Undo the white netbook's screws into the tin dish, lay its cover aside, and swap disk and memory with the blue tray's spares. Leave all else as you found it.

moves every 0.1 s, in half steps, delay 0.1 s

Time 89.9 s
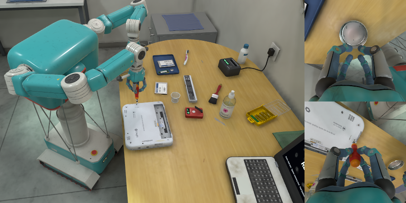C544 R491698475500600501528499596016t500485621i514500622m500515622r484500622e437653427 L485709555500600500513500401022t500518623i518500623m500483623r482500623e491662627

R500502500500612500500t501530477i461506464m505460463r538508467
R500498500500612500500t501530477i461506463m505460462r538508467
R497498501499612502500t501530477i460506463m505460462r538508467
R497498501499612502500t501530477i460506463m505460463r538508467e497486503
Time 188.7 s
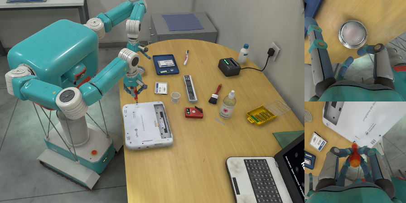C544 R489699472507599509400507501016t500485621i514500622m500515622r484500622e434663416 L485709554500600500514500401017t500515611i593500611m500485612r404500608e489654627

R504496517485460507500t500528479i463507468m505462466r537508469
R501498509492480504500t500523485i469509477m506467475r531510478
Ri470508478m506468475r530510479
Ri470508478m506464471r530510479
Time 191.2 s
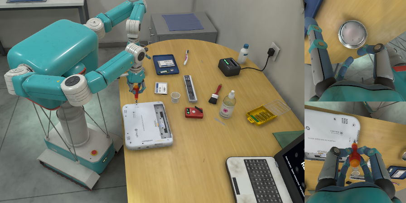C544 R491699475501600502556498583016t500484622i514500622m500514622r484500622e437655426 L485709554500600500514500401017t500515611i593500611m500485612r404500608e489654627

Rt500528479i463507468m505463468r537508469
Rt500524484i469508476m506468476r531509477
R497498501500508500500t500523485i470508478m506467474r530510479
R497498501500546500500i470508478m505464470r530510479
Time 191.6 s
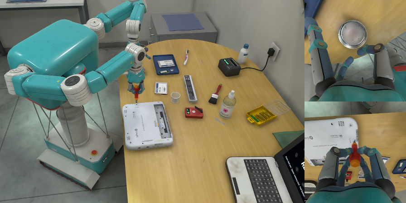C544 R491699475501600501565498576017t500484622i514500622m500515622r484500622e437655426 L485709554500600500514500401017t500515611i593500611m500485612r404500608e489654627

R499496502500588500500i470508478m505464470r530510479e499484504
R499496502499608502500i470508478m505464470r530510479
R499496502499614502500t500526482i466508473m505462465r534509474
R500498500500614500500t500528479i463507468m504459460r537508470
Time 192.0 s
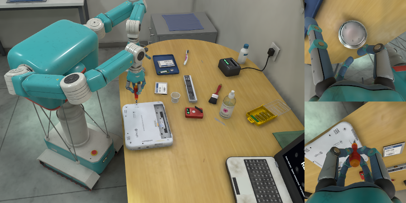C544 R491699475502600501595498532017t500484622i514500622m500514622r484500622e437653426 L485709554500600500514500401017t500515611i593500611m500485612r404500608e489654627

R500496500500606500500t500530476i461506464m504458456r539507465e499488504
R497496501500568500500i461506464m504459460r539507465
R497496501500526500500i461506464m505461463r539507465
Rt500528479i463507468m505463468r537508469
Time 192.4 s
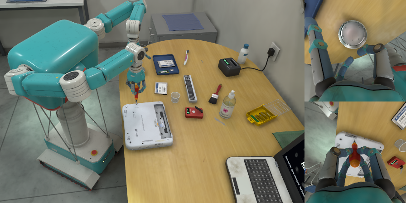C544 R491699475502600500593498463016t500484622i514500622m500514622r484500622e437651427 L485709554500600500514500401017t500515611i593500611m500485612r404500608e489654627

Rt500523485i469508477m506467475r531510478
R498498499500506500500i470508478m506467474r530510479
R498498499499546502500i470508478m505464470r530510479
R500498500499588502500i470508478m505464470r530510479
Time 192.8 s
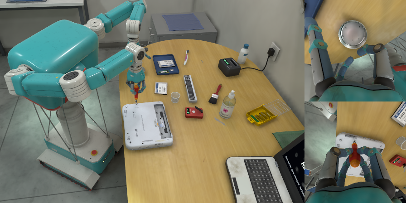C544 R491699475502600500591498459017t500484622i514500622m500515622r484500622e437651427 L485709554500600500514500401017t500515611i593500611m500485612r404500608e489654627

R499496502497610501500t500523485i470508478m505464470r530510479e497484507
R497496501498612499500t500526482i466508473m505462465r534509474
R497496501500614500500t500528479i463507469m504459460r537508470
R498498499500606500500t500530476i461506464m504458456r539507465e498486506
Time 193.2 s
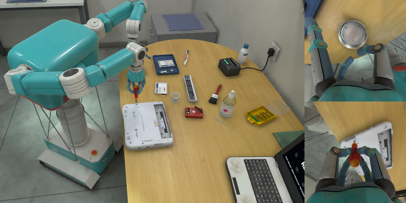C544 R491699475501600498540498409017t500484622i514500622m500514622r484500622e436648428 L485709554500600500514500401017t500515611i593500611m500485612r404500608e489654627

R500498500500566500500i461506464m504459460r539507465
R499496502500526500500i461506464m505461463r539507465
R497496501t500528479i463507468m505463468r537508469
Rt500523485i469508477m506467475r531510478
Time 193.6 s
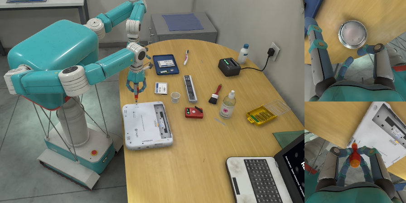C544 R491699475500600498490498400016t500485621i514500622m500514622r484500622e436646429 L485709554500600500514500401017t500515611i593500611m500485612r404500608e489654627

R498498499500502500500i470508478m506467474r530510479
R501500498500514500500i470508478m505464470r530510479
R501502498499526502500i470508478m505464470r530510479
R500504500499520502500t500523485i470508478m505464470r530510479
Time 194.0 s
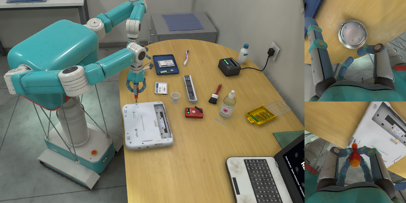C544 R491699475500600498486498401017t500484622i514500622m500515622r484500622e436646429 L485709554500600500514500401017t500515611i593500611m500485612r404500608e489654627

R498502499498508499500i470508478m505464470r530510479
R498504499i470508478m505464470r530510479
R497508501500492500500t500526482i466508473m505462465r534509474
R499508502500452500500t500528479i463507469m504459460r537508470
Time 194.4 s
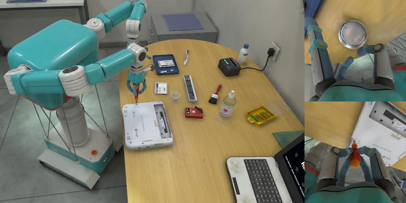C544 R492700474499600498477498403017t500484622i514500622m500514622r484500622e436646429 L485709554500600500514500401017t500515611i593500611m500485612r404500608e489654627

R499506502500408500500t500530476i461506464m504458457r539507465e503512497
R499506502500386500500t500529479i463507468m505462466r537508469
R499506502500380500500t500529478i462507467m505463467r538508468
R499504502500380500500t500530476i461506464m505461463r539507465e502516494
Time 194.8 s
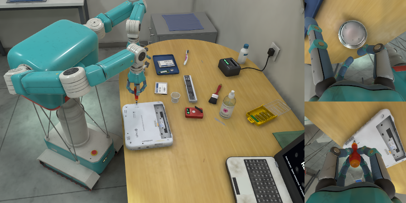C544 R492700475501600498531498405016t500484622i514500622m500514622r484500622e437648429 L485709554500600500514500401017t500515611i593500611m500485612r404500608e489654627

R499504504500380500500i461506464m504459460r539507465
R497504503501380498500i461506464m504460461r539507465
R497504501501380498500i461506464m505461464r539508466e503516493
R497504501500380500500i461506464m505461464r539508465
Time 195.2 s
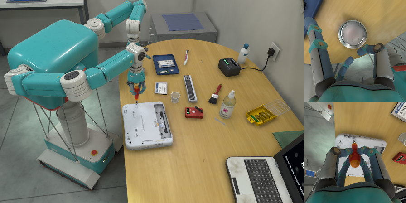C544 R492700475502600499593497463016t500485621i514500622m500514622r484500622e437651427 L485709554500600500514500401017t500515611i593500611m500485612r404500608e489654627

R497504503500378500500i461507464m505461463r539508465
R496504500500380500500t500530477i461507464m505460463r539508466e502518494
R496504499501380498500i461507464m505461463r539508466
R496504499501378498500i461507464m505461464r539508466
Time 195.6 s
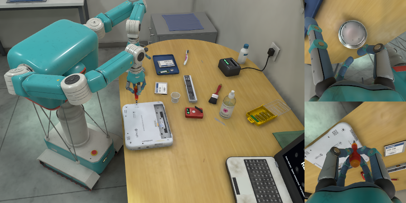C544 R491700476502600501588498547016t500485621i514500622m500515622r484500622e437654426 L485709554500600500514500401017t500515611i593500611m500485612r404500608e489654627

R498504499500378500500i461507464m505461463r539508466e503514499
R497504501498380499500i461507464m505460463r539508466
R497504501499380497500i461507464m505460463r539508466
R496504499500380500500i461507464m505461463r539508466e502508501
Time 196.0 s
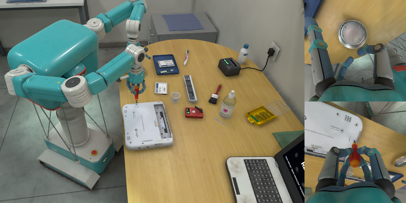C544 R491700476501600502520498598016t500485621i514500622m500515622r484500622e438657426 L485709554500600500514500401017t500515611i593500611m500485612r404500608e489654627

R497504497500380500500i461507464m505461463r539508465
R499504497500380500500i461507464m505461463r539508466
R499504497501378498500i461507464m505461463r539508465
R500504500501380498500i461507464m505461463r539508466
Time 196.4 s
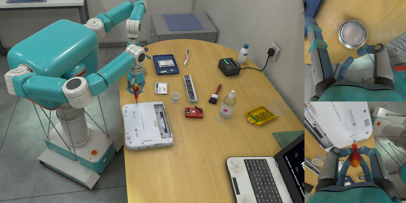C544 R491700475499600502438498579016t500485621i514500622m500515622r484500622e438658426 L485709554500600500514500401017t500515611i593500611m500485612r404500608e489654627

R500504500500380500500i461507464m505461463r539508466e504508506
R500504500500378500500i461507464m505460463r539508465
R500504500500386500500i461507464m505460463r539508465
R500504500500426500500i461507464m505461463r539508465
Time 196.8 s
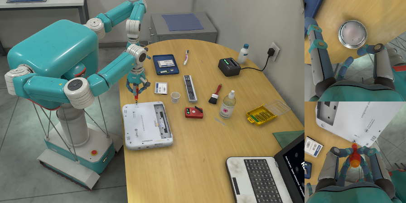C544 R491700475498600500400498504016t500485621i514500622m500515622r484500622e439660427 L485709554500600500514500401017t500515611i593500611m500485612r404500608e489654627

R498504499500472500500i461507464m505461463r539508465
Rt500529477i461507464m505461463r539508465
Ri461507464m505460463r539508466
Ri461507465m505460463r539508466
